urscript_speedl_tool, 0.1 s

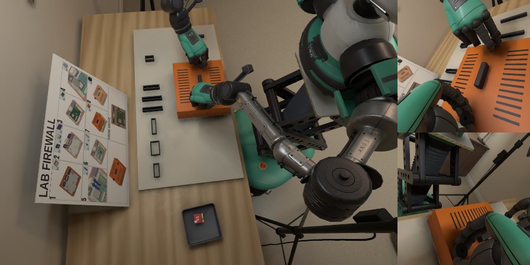R 22 758 606, 0 100 1, 72 1 -70, 17, tips 14 30 124, 24 62 126, 6 62 124, -9 40 58, -21 40 53. L 46 757 424, 1 100 -1, 81 -1 -59, 18, tips 15 -29 124, 24 -62 126, 6 -62 125, -10 -41 58, -22 -40 52. Base. Camera 850, 3 92 38, 100 -4 0

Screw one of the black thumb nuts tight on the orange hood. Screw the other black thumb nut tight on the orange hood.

speedl(in_tool([0.000, 0.000, 0.000, 0.00, -0.02, 1.30]), a=5) # right
rq_move(249) # right
set_thumb([0.000, 0.000, 0.000]) # right
set_index([0.000, 0.000, 0.000]) # right
set_middle([0.000, 0.000, 0.000]) # right
set_ring([0.000, 0.000, 0.000]) # right
set_little([0.000, 0.000, 0.000]) # right
speedl(in_tool([-0.009, 0.000, 0.000, 0.00, -0.02, 1.26]), a=5) # left
rq_move(247) # left
set_thumb([0.000, 0.000, 0.000]) # left
set_index([0.000, 0.000, 0.000]) # left
set_middle([0.000, 0.000, 0.000]) # left
set_ring([0.000, 0.000, 0.000]) # left
set_little([-0.003, -0.009, -0.006]) # left
set_base([0.000, 0.000, 0.00])
